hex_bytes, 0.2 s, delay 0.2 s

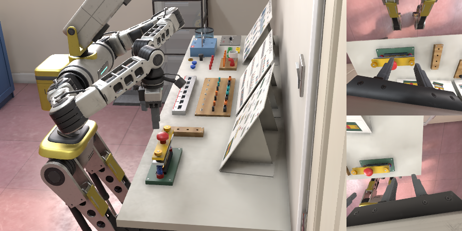R -89 696 1356, 0 100 0, -1 0 -100, 39. L -128 757 1615, 1 100 -1, 44 0 90, 55. Base. Camera 986, -2 45 89, 100 5 0

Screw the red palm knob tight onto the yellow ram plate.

800800800800800800A4F80F8057FC800800800808800800800
